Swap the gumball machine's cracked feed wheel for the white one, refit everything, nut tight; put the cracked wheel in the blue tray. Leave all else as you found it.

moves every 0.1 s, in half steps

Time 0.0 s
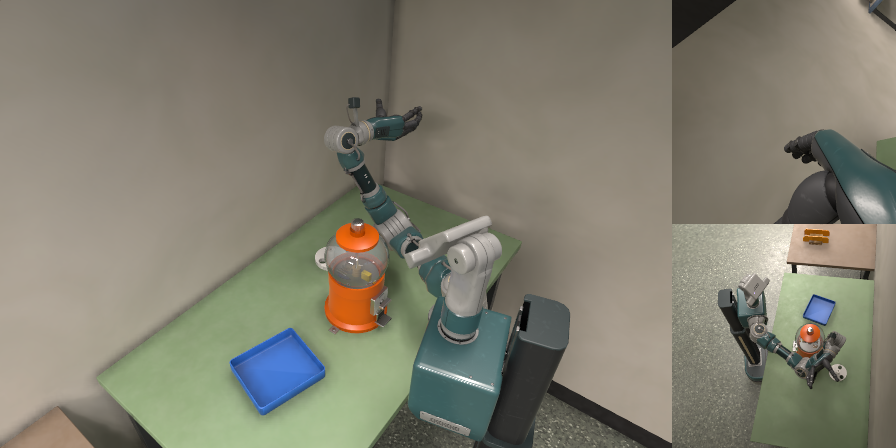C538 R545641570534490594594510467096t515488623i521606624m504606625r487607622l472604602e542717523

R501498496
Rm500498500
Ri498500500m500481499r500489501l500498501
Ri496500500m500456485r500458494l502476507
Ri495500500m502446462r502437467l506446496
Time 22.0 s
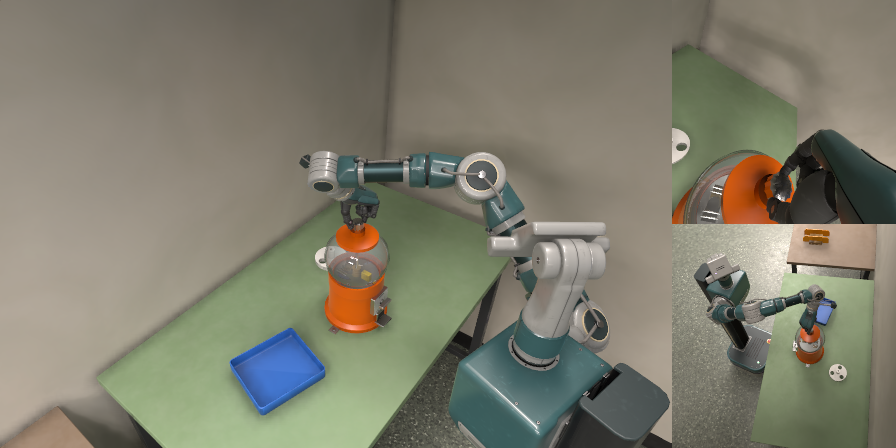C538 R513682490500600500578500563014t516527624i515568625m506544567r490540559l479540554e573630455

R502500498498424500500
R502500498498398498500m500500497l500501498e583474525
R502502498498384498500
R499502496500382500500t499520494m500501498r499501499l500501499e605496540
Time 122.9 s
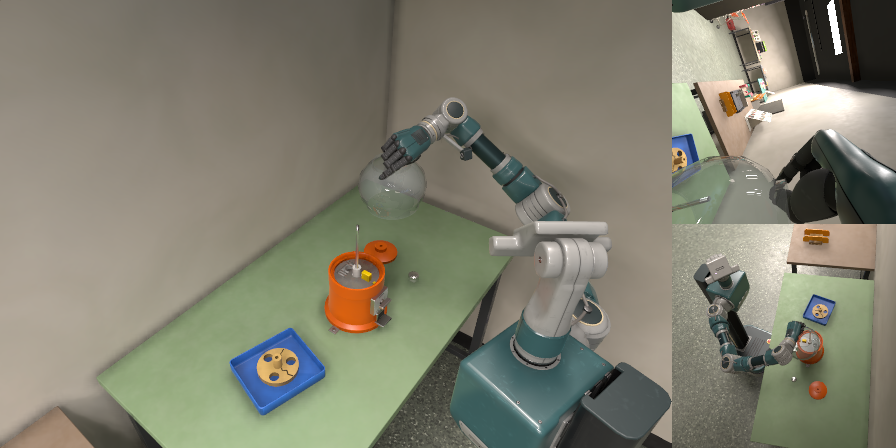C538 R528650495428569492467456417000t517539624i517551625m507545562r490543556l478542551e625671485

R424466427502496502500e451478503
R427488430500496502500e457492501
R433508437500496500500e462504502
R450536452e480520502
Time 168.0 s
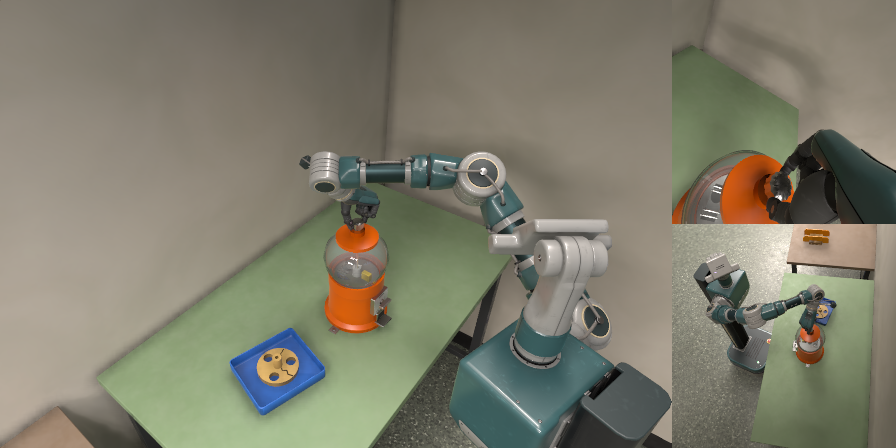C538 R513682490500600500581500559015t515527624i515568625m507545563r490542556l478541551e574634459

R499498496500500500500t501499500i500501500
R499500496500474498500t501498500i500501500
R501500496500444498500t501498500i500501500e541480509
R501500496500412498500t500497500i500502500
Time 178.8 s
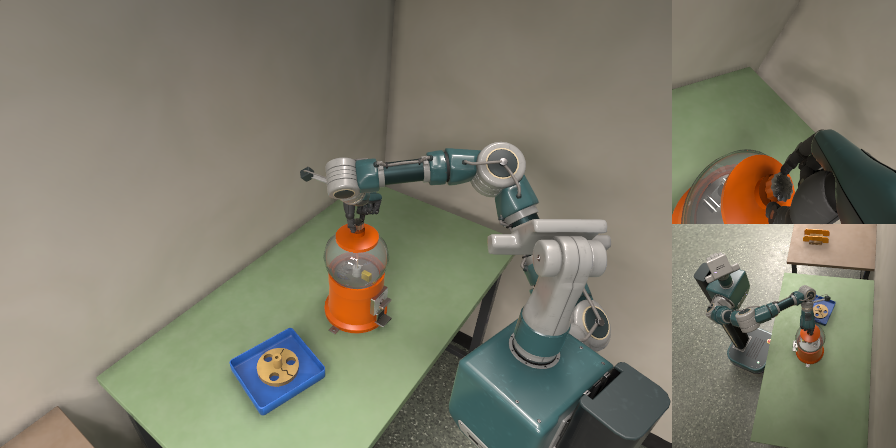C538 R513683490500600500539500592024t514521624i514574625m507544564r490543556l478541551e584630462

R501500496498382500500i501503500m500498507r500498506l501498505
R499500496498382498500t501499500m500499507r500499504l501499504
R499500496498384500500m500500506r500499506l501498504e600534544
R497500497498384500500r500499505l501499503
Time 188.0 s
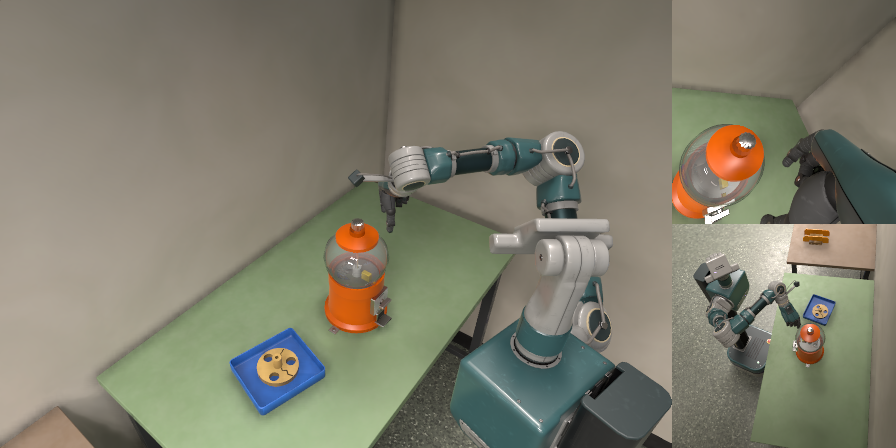C538 R530668476499600500492500600040t515509625i515584626m506544574r490540566l479539560e613627468

done
